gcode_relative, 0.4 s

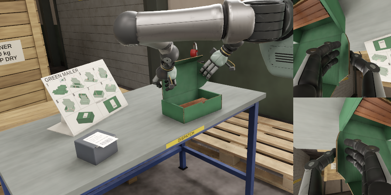R 606 -146 170, 61 24 -76, -38 93 -2, 13, tips 0 -17 144, 23 13 146, 0 14 146, -23 16 147. L 619 134 169, 59 -30 -75, 47 88 1, 15, tips 0 19 145, 23 -12 146, 0 -14 147, -23 -16 147. Base. Camera -347 906 541, 78 -54 -33, -59 -80 -8

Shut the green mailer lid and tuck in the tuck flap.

T1 G91 G1 X-10.1 Y-12.8 Z16.2 A-0.2 B-0.2 C8.2 S28.4
T1 M100 (thumb) 0.0 -0.9 0.8
T1 M100 (index) 0.0 3.7 0.7
T1 M100 (middle) 0.0 4.1 0.0
T1 M100 (ring) 0.0 2.6 0.3
T2 G91 G1 X-8.3 Y13.7 Z16.7 A-0.3 B-0.2 C-7.8 S28.7
T2 M100 (thumb) 0.0 0.4 0.3
T2 M100 (index) 0.0 -3.8 -0.3
T2 M100 (middle) 0.0 -2.2 0.0
T2 M100 (ring) 0.0 -2.8 0.1
